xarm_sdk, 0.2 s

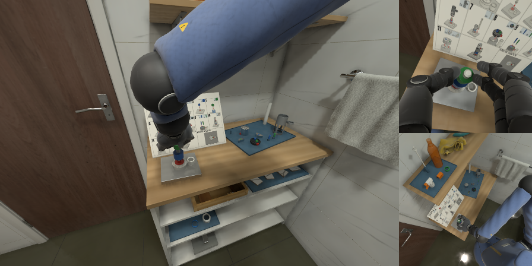R 546 236 151, 63 31 -71, 64 -72 25, 27, tips 0 -21 176, 15 31 178, -15 24 180. Base. Head 16 31. Camera 141 23 461, 83 23 -51, 27 -96 0
arm.set_servo_cartesian([546.5, 236.5, 151.5, 160.9, -41.0, 54.5])
arm.set_gripper_position(149)
arm.move_thumb(0.0, -21.4, 176.1)
arm.move_index(15.2, 31.4, 177.8)
arm.move_middle(-15.2, 24.1, 180.1)
base.move(0.0, 0.0, 0.0)
head.move(15.8, 30.6)

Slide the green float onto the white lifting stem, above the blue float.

arm.set_servo_cartesian([546.2, 236.2, 145.6, 160.9, -41.0, 54.4])
arm.set_gripper_position(65)
arm.move_thumb(0.0, -7.4, 170.6)
arm.move_index(15.2, 31.1, 177.9)
arm.move_middle(-15.2, 1.8, 172.0)
base.move(0.1, -0.1, 0.0)
